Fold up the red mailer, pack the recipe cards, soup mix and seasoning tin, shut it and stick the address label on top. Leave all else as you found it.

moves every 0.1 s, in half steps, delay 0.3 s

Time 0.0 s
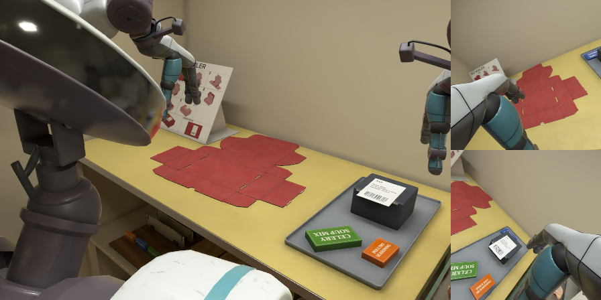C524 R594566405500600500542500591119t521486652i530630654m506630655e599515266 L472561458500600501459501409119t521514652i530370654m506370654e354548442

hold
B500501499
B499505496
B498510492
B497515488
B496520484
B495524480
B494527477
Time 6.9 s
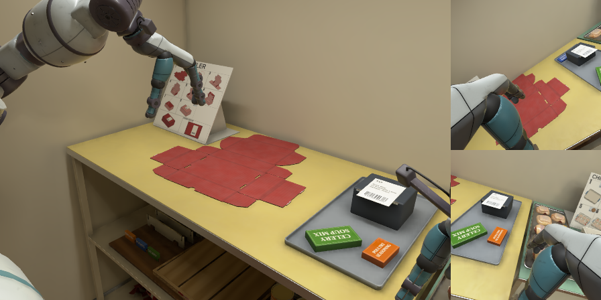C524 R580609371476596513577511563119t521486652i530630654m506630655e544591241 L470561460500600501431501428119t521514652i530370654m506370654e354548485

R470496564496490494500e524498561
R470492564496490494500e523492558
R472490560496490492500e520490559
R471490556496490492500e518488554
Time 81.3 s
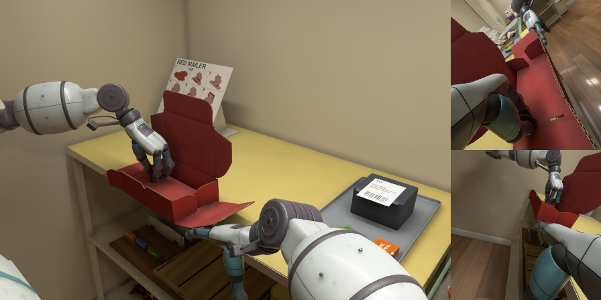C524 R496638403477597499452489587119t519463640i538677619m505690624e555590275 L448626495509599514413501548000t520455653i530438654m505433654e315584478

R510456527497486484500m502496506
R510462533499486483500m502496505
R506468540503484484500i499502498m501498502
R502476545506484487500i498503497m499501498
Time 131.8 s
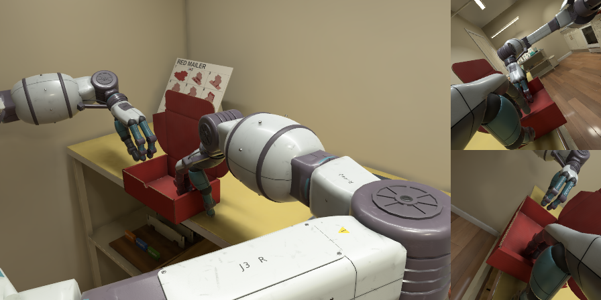C524 R482626457511599503438504578087t521504654i530612655m506611655e549567338 L437612498527593474433537564028t521466653i530418654m505418654e312580477

L501534503m501502502
Ri502489501
Lm501503503
Ri501488501 L503530503500500506500
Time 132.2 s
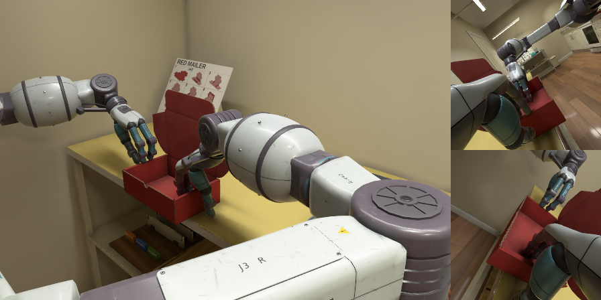C524 R482626457511599503438504578087t521504654i530613655m506611655e549567338 L437613498530592474433539563029t521466653i530418654m505416653e312581477

R503522499t500497500i502491502m500504500 L504526501t500503500i499496500m500500503
R499514502494498494500t500494500i502496502m500507500 L502504501t500507500i499492500m500495503
R496506505496498492500t500491500i502501502m500510500 L503478505t500510500i500489500m500490503
R494498506499498491500t500490499i502506501m500511500 L501456522505502504500t500511500i500489500m500486502e513480506
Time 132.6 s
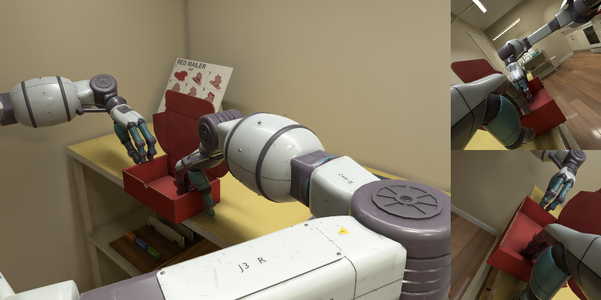C524 R482626457511599503438504578088t521503654i530612655m506612655e549567338 L437613498530592474433540563030t521467653i530417654m506416654e312581477

R493490508501498492500t501489499i501511500m500511500 L499444542510502501500t500511500i500490500m500488499
R493486515503498492500t501491498i501513498m500509500 L496450558513502500500t500511500i500490500m500490498
R493484521504498493500i499512497 L495460566515502501500t501512500i500490500m500490498
R496492524506498494500 L496466568515502501500
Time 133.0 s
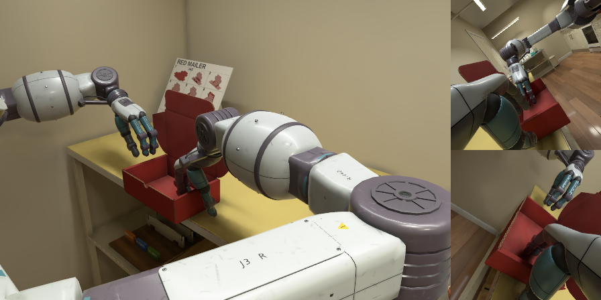C524 R481625458514599505438505578109t521492653i532617657m505625655e549565339 L437605503528593477433536565055t521479653i530404655m506403656e314578478

R499498527507500492500i498507498e492490516 L497466566515502501500i500496500
R505502529506500494500e489486520 L498468558513502500500
R511500531504500493500e492496516 L497476547513500500500
R521500532503500497500e492502516 L499486529
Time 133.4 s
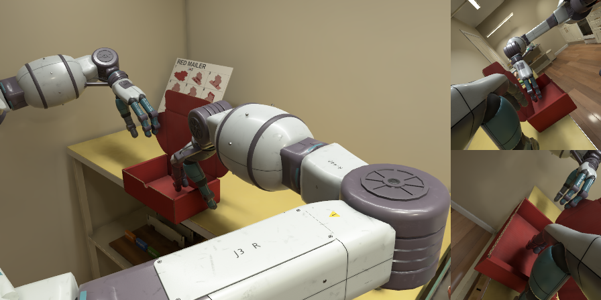C524 R481623464520598510437505578119t522486652i530629654m505630655e547563343 L435596519528595487434529570077t522491653i530394655m506393654e321575481

R531504533
R536498537
R537502535
R537500535
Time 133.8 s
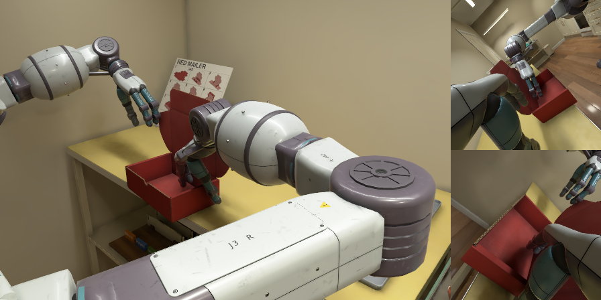C524 R485622471522597511437505578119t522486652i530628654m506630655e545563347 L435593524528596491434526571077t522491653i530394655m506393654e325573482

R535500535e493506515
R535502535e492504516
R537500535e490502518
R535502535m500500499
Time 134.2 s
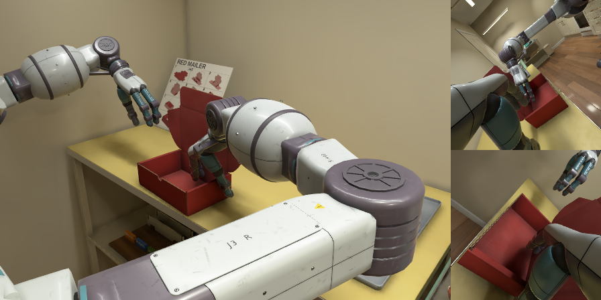C524 R493622478521597511437505578119t522486652i530628654m506630655e544566350 L435593524528596491434526571077t522491653i530394655m506393654e325574482

R532496532
R515480507
R494452485
R480436470e509462480
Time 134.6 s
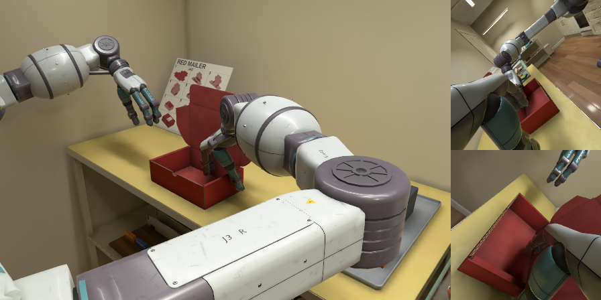C524 R500622486521597511437505578119t522486652i530628654m506630654e541567354 L435593524528596491434526571077t522491653i530394655m506393654e325573482

R479434468e507456479
R484442472
R486450479
R492476487
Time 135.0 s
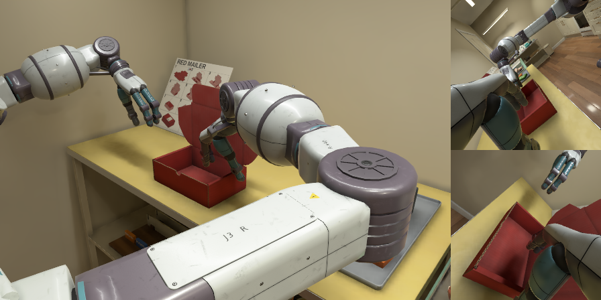C524 R498610481522597512437505578119t522486652i530628654m506630654e543560350 L435593524528596491434526571077t522491653i530394655m506393654e325574482

hold
hold
hold
hold
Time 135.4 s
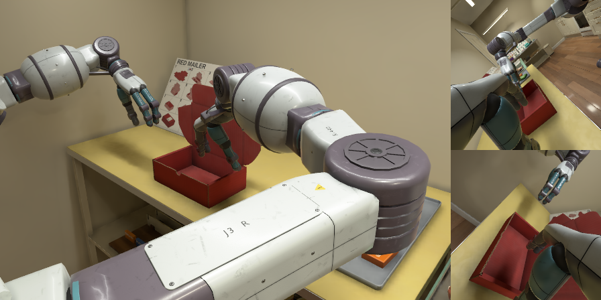C524 R496604478522597512437505578119t522486652i530628654m506630654e543557349 L435593524528596491434526571077t522491653i530394655m506393654e325574482

hold
L498498499
hold
hold
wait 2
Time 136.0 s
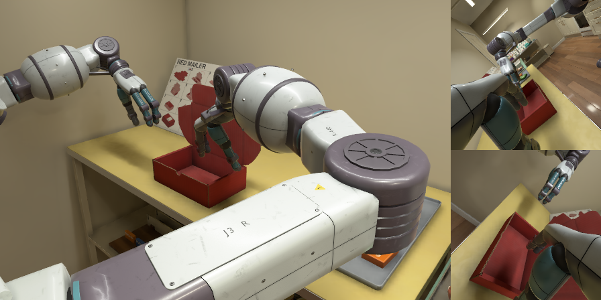C524 R496604478522597511437505578119t522486652i530628654m506630654e543557349 L435593524528596491434526571077t522491653i530394655m506393654e324574482

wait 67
R519494475500508500500t500508502i500498501m500497501
R540488448502516501500t500511502i500495501m500493501e527488437
R555484430501520503500t499513501i500492500m500490500e531484418 Le500498500
R560484421501524504500t499512500i500490500m500489500e531488411
R562482421501526504500t499511500i500490500m500489500e528486408 L501498498e498490499
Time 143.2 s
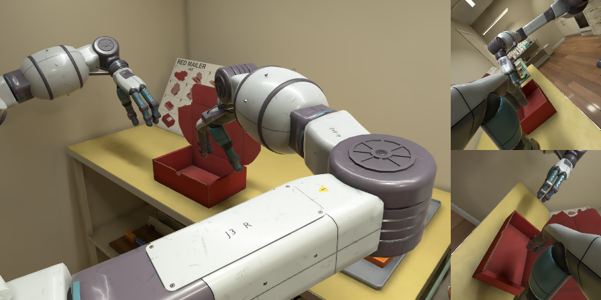C524 R500603473522597511442504581114t522492653i530626655m506627655e546556342 L435593525528596491434526571077t522491653i530394655m506393654e324574482

R565488425499526504500t500505500i500490500m500489500e523492411 L498504499e498494499
R573480438501528504500t500505500i500491500m500490500e516486419
R583488452501532504500t500504500i500497500m500495500
R589490481501534504500t500501500i500501500m500500501
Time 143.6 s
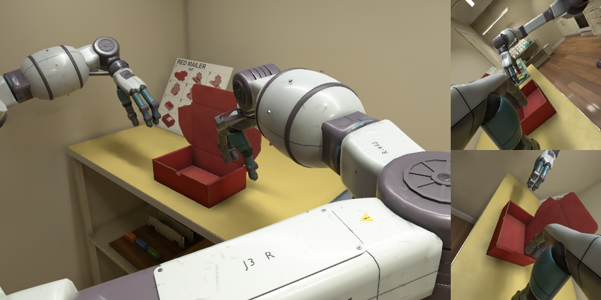C524 R513599456521597508458502591087t521506653i529613655m506613654e552553323 L435593524528596491434526571077t522491653i530394655m506393654e324573482

R590492507499536504500t500507500i500497500m500498500
R590496528499536504500t500501500i501500500m500498500e496490511
R589496542501536503500m500499500e494490525
R589496549501536503500i500499500m500499500e491492539
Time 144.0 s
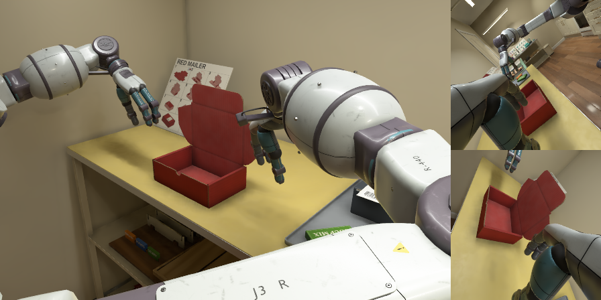C524 R532597450518598503482500598080t521509653i529609655m506609655e554553313 L435593524528596491434526571077t522491653i530394655m506393654e324573482

R591498549501536503500e490496543
R591498551503536503500e489498547
R591500551503536503500e487500553
R591496551502536501500e482496559
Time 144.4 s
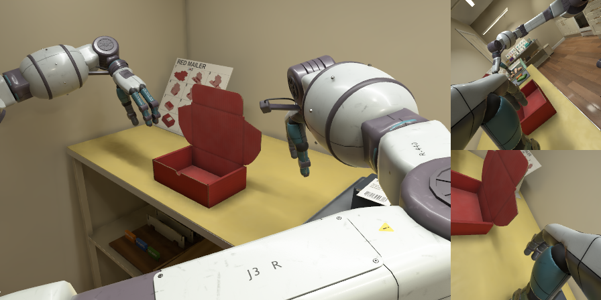C524 R552596460515599499509500600077t521510653i530607655m506607655e552551321 L435593524528596491434526571077t522491653i530394655m506393654e324573482

R591498549502536501500e479496563
R591500551502536501500e475500568
R591502549502534501500e472502573
R584518545502534501500e470510572
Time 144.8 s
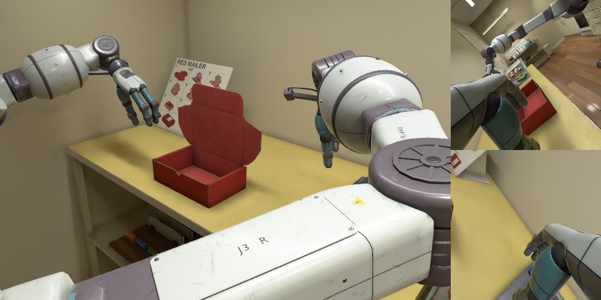C524 R571595470511599496536500593076t521509653i530607655m506606655e549551333 L435593524528596491434526571077t522491653i530394655m506393654e324573482

R576538538502532501500e471520568
R564556530502528501500e476528559
R554564522503522499500e481532544
R540568513503518499500
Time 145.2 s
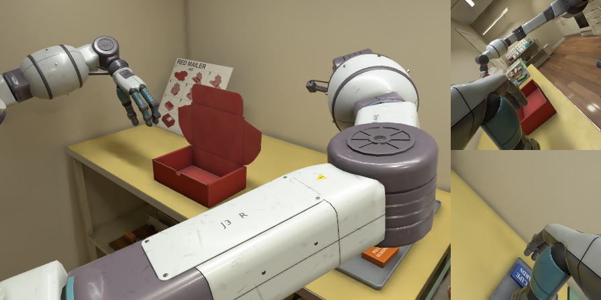C524 R589599479506600495558501581076t521509653i530606655m506606655e542553349 L435593524528596491434526571077t522491653i530394655m506393654e324573482

R528554511503514499500
R513534504
hold
hold
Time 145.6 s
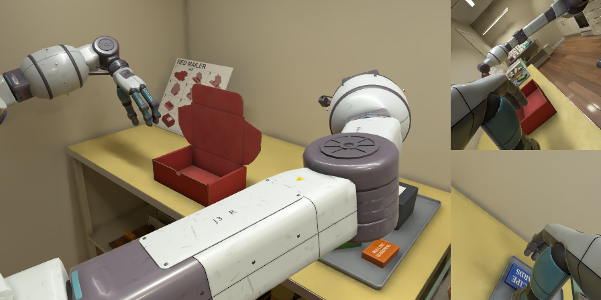C524 R599612482504600495569501572076t521509653i530606655m506606655e539560357 L435593524528596491434526571077t522491653i530394655m506393654e324573482

hold
hold
hold
R502522501
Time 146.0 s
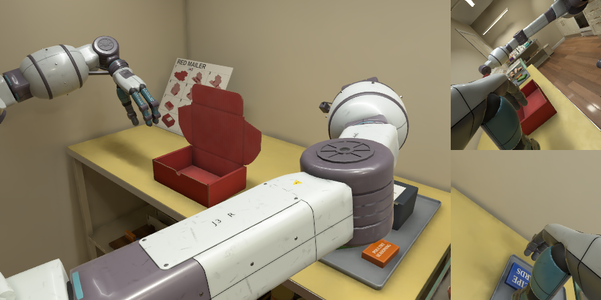C524 R599613482505600495570500572076t521509653i530606655m506606655e539561357 L435593524528596491434526571077t522491653i530394655m506393654e324573482

R504542499
R505548497
R503536499
R497526497
R494520494
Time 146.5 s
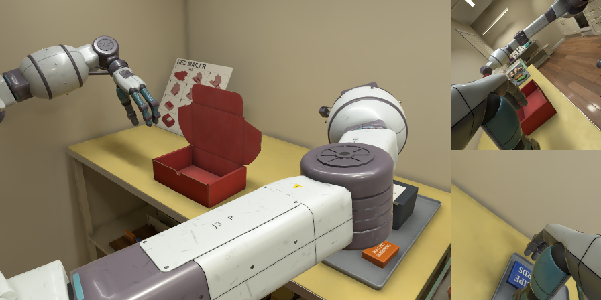C524 R600619482505600495569500572076t521509653i530606655m506606655e540565357 L434593524528596491434526571077t522491653i530394655m506393654e324573482

R492516491e508496488
R494514492
R497508497
R501506503
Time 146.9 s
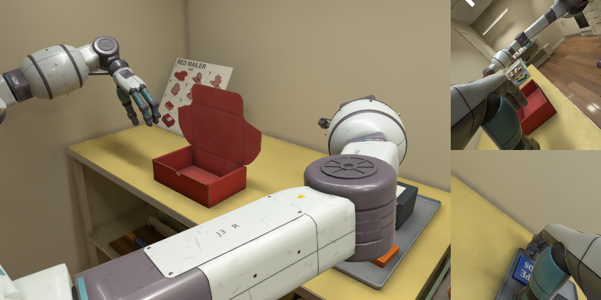C524 R599625481505600495569500572076t521509653i530606655m506606655e541566355 L435593524528596491434526571077t522491653i530394655m506393654e324573482

hold
hold
Ri501502500
hold
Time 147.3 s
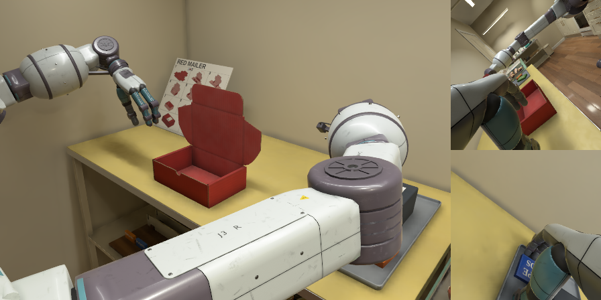C524 R599626481505600496570499572076t521509653i529605655m506606655e541566355 L435593524528596491434526571077t522491653i530394655m506393654e324573482

Rt500501500i501499500m500498500
R501506503t500505500i500496500m500495500
Rm500495500
R503506505t500505500i500495500m500495500
Rt500504500m500495500
R503506503t500504500i500495500m500495500
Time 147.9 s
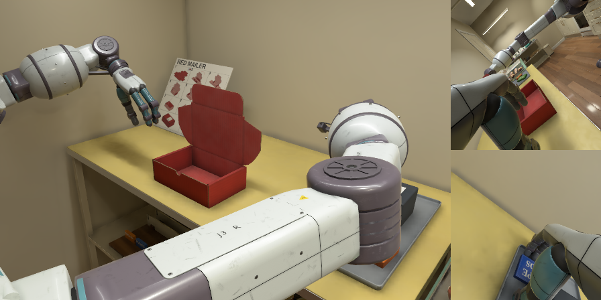C524 R599626481506600496570499572070t521513653i530604655m506603655e541566355 L435593524528596491434526571077t522491653i530394655m506393654e324573482

R503506503t500504500m500495500
R503506505t500504500i500495500m500494500
R503506503t500504500i500495500m500494500
R501506503t500504500i500495500m500494500
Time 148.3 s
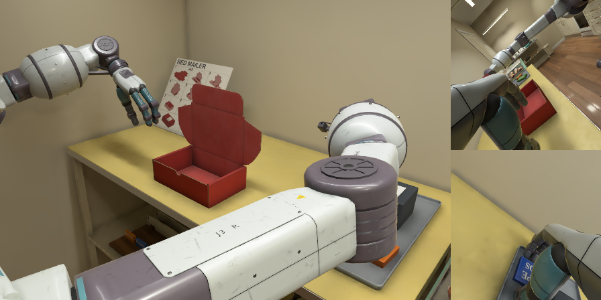C524 R600626482505600496570499572063t521515653i530601655m506598655e540567356 L435593524528596491434526571077t522491653i530394655m506393654e324573482

R499502502t500504500i500495500m500494500
R500480500t501500500i501495500m500500499
R502456501i501495500
R501440503i500494500
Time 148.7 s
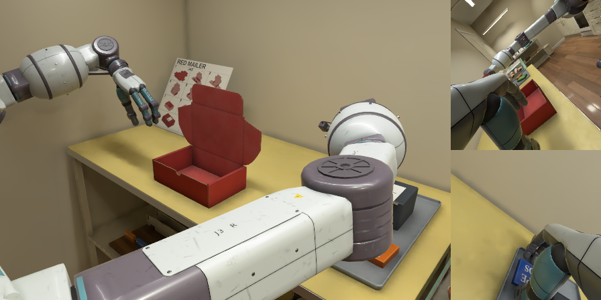C524 R600626482505600496570499572056t521518653i529598655m506592655e540567357 L435593524528596491434526571077t522491653i530394655m506393654e324573482

R499446502t500499500i500494500
R499468502i500494500
R502490501i500494500
Ri500494500
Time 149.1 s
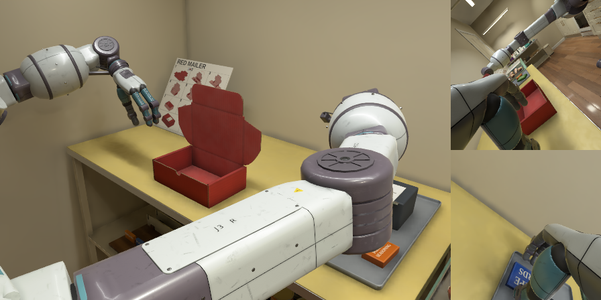C524 R600617482505600496570500572053t522518653i530591655m506592654e539563358 L435593524528596491434526571077t522491653i530394655m506393654e324573482

Ri500494500
Ri500494500
Ri500494500
Ri500494500
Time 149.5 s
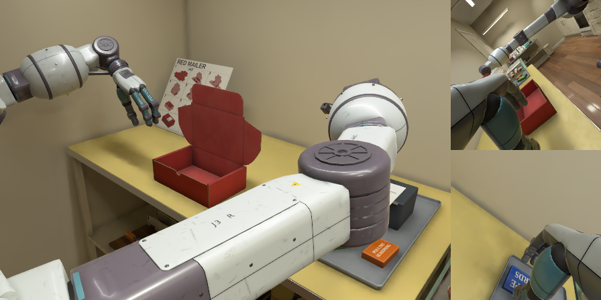C524 R600614483505600495570500572050t522517653i530583655m506592654e538562358 L435593524528596491434526571077t522491653i530394655m506393654e324573482

Ri500494500
Ri500494500
Ri500494500
Ri500494500
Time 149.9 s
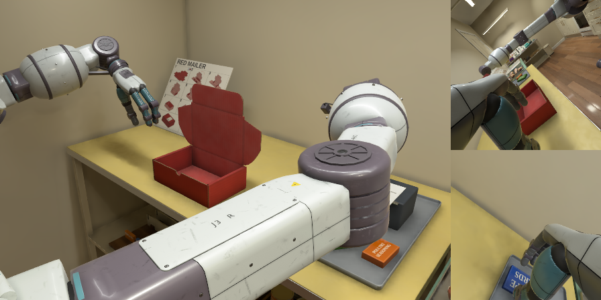C524 R600614482505600495570500572046t522517653i530576655m506592654e538562358 L435593524528596491434526571077t522491653i530394655m506393654e324573482

Ri500493500
Rt500508499i500497498m500499500
Rt500516499i500494497m500496500
Rt500506500i500499500m500498501
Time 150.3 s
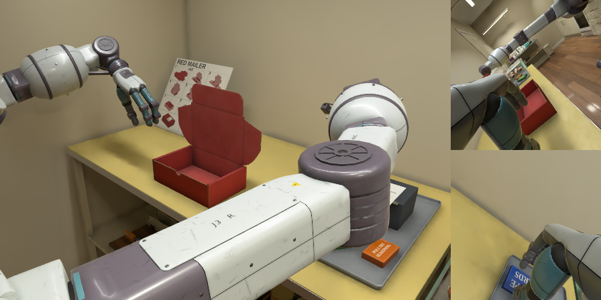C524 R600614482505600495570500572043t522517653i530569655m506592654e538562358 L435593524528596491434526571077t522491653i530394655m506393654e324573482

Rt500504500m500496500
Rt500503500m500495500
Rt500506500m500495500
Rt500506500m500495500
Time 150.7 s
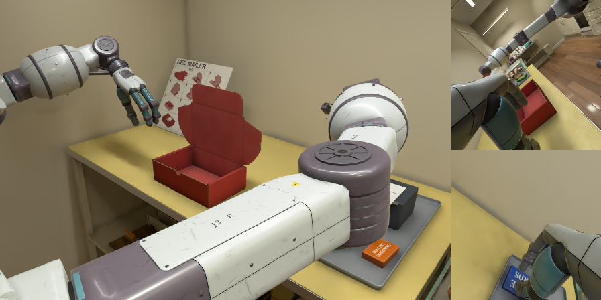C524 R600614482505600495570500572029t522528653i530564654m506590655e538562358 L435593524528596491434526571077t522491653i530394655m506393654e324573482

Rt500505500m500495500
Rt500505500m500495500
Rt500505500m500495500
Rt499505500m500495500
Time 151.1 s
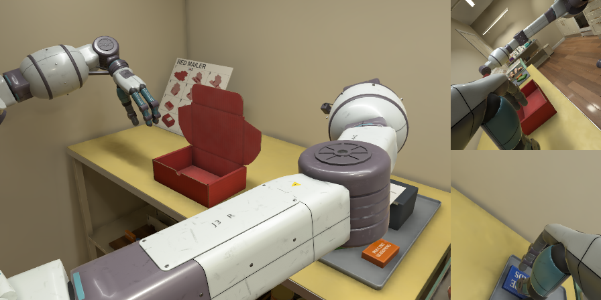C524 R600614482505600495570500572019t522533653i530564655m506583654e538562358 L435593524528596491434526571077t522491653i530394655m506393654e324573482

Rt499504500m500495500
Rt500504500m500495500
Rt500504500m500495500
Rt500505500m500495500
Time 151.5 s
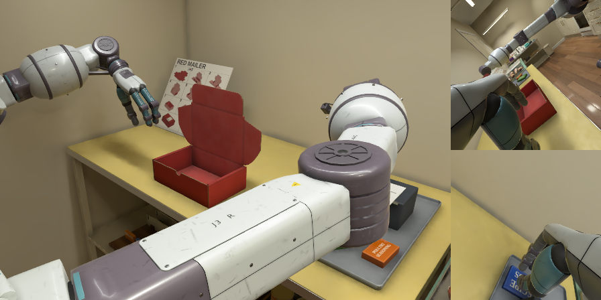C524 R600614482505600495570500572011t521539653i530564655m506577654e538562358 L435593524528596491434526571077t522491653i530394655m506393654e324573482

Rt500504500m500495500
Rt500504500m500495500
Rt500498500i500511501m500503500
Rt500494500i500516501m500509500
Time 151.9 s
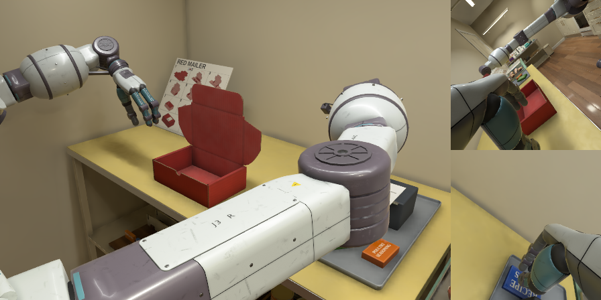C524 R600614482505600495570500572002t521544653i530564655m506570655e538562358 L435593524528596491434526571077t522491653i530394655m506393654e324573482

Rt500490500i500515500m500512500
Rt500489500i500511499m500512500
Rt500488500i500509499m500511500
Rt500488500i500510499m500511500
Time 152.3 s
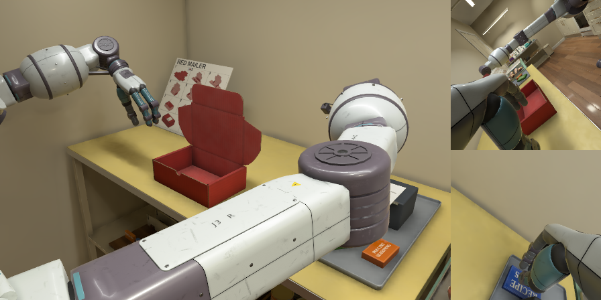C524 R600614482505600495570500572013t521542653i530576656m506574654e538562358 L435593524528596491434526571077t522491653i530394655m506393654e324573482

Rt500488500i500511500m500511500
Rt500488500i500511500m500511500
Rt500489500i500511500m500511500
Rt500490500i500510500m500509500
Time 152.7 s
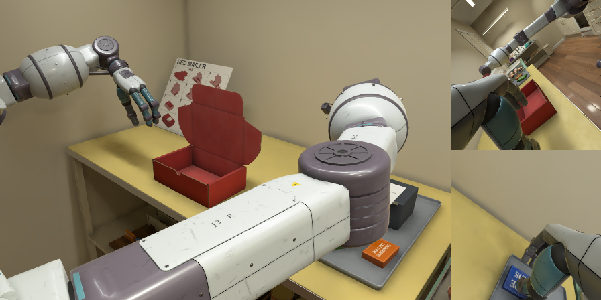C524 R600614482505600495570500572040t521528653i530588654m506589654e538562358 L435593524528596491434526571077t522491653i530394655m506393654e324573482

Rt500494500i500506500m500506500
hold
hold
hold
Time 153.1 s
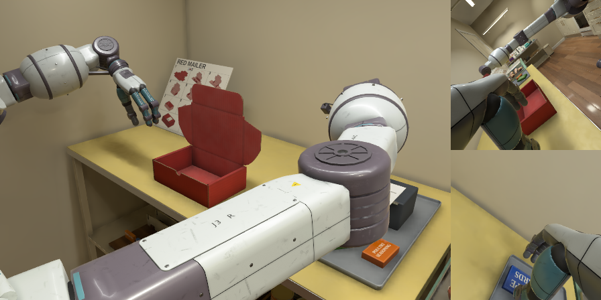C524 R600614482505600495570500572066t521515653i530602655m506601655e538562358 L435593524528596491434526571077t522491653i530394655m506393654e324573482

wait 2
R497520495
R494542492e511510487
R496546494
R496536499
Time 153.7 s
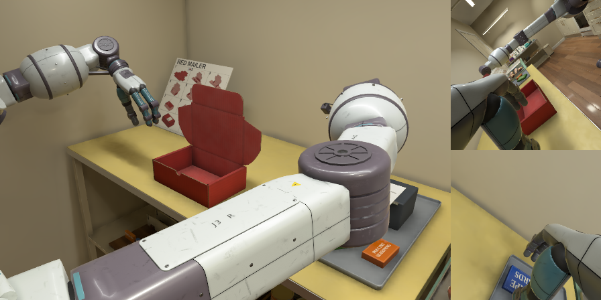C524 R600615482505600496570500572069t521513653i530603655m506603655e539563358 L435593524528596491434526571077t522491653i530394655m506393654e324573482

R498532499
R498530499
R501518498
hold
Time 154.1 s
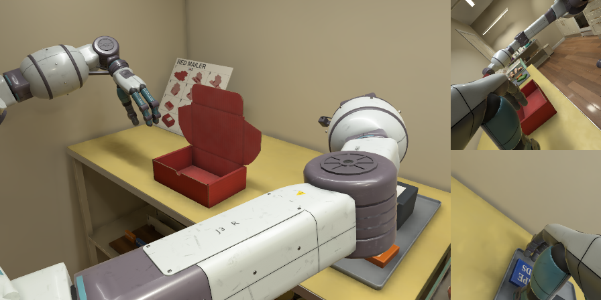C524 R599624481505600495569500572069t521513653i530603655m506603655e540566356 L435593524528596491434526571077t522491653i530394655m506393654e324573482

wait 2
Rt500506500i500496500m500496500
Rt500507500i500495500m500495500
Rm500495500
Rt500505500i500495500m500495500
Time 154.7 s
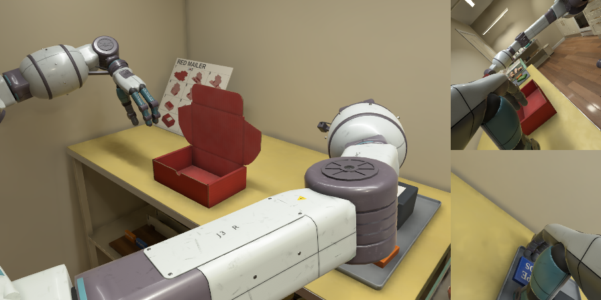C524 R599626481505600496569499572069t521513653i530603654m506603655e541567356 L434593524528596491434526571077t522491653i530394655m506393654e324573482

Rt500504500i500495500m500495500
Rt500504500m500495500
R500506500t500504500i500495500m500495500
Rt500504500i500495500m500495500
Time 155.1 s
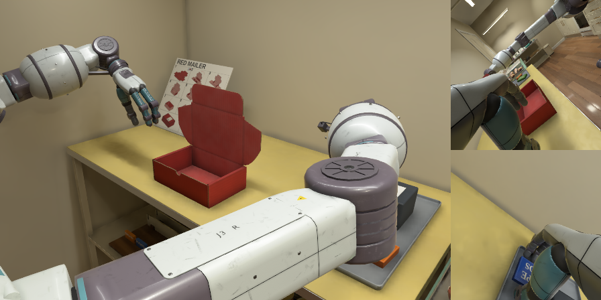C524 R599626481505600496569499572060t521518653i530601655m506597655e541567356 L435593524528596491434526571077t522491653i530394655m506393654e324573482

Rt500499500i500495500m500500499
Ri500495500m500501500
Ri500495500
Ri500495500
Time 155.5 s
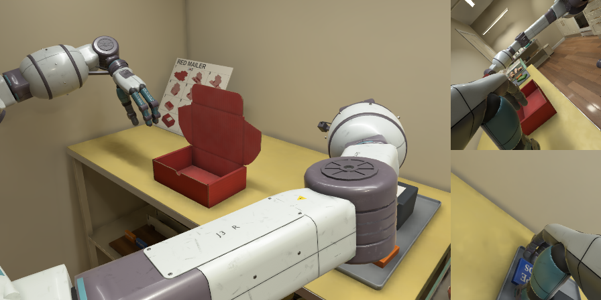C524 R599626481505600496570499572056t521519653i530598655m506592655e540567356 L435593524528596491434526571077t522491653i530394655m506393654e324573482

Ri500495500
hold
Ri500494500
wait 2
Rt500501500i500493500
hold
Ri500493499
Ri500492499
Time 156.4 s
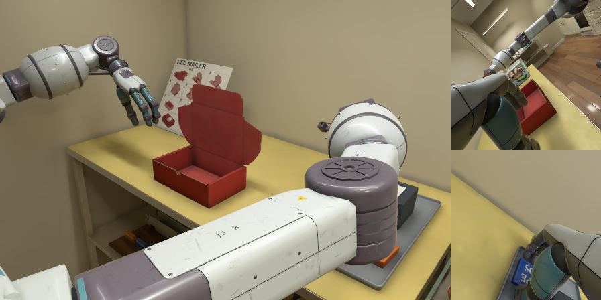C524 R600626482506600497570499572056t521519653i530597656m506594655e541567356 L435593524528596491434526571077t522491653i530394655m506393654e324573482

Ri500492499
hold
Ri500494500
hold
Ri500493500
Rt501506500i500495499m500498500
Rt501515498i500489497m500495498
Rt502523496i500484496m500492498
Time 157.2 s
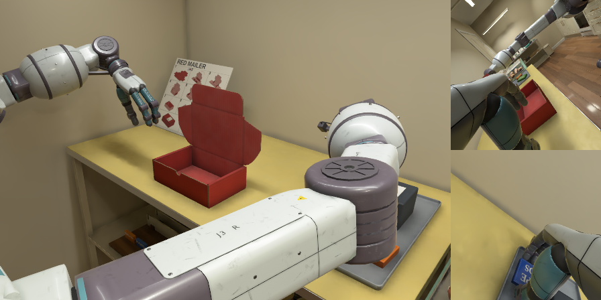C524 R600625482506600496570499572053t521519653i530593655m506593655e541567356 L435593524528596491434526571077t522491653i530394655m506393654e324573482

Rt502524496i500483497m500492498
Rt502524495m500492498
Ri500483496
Rm500492498
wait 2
R502498501
R502490501
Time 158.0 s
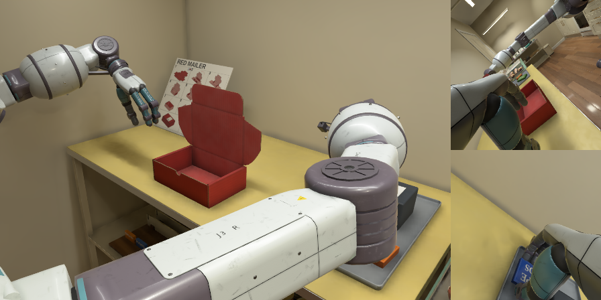C524 R599626481505600496570499572049t521522653i530591654m506592654e541567356 L435593524528596491434526571077t522491653i530394655m506393654e324573482

R501480503
R501472503
R501466503
R501464503
R502476501
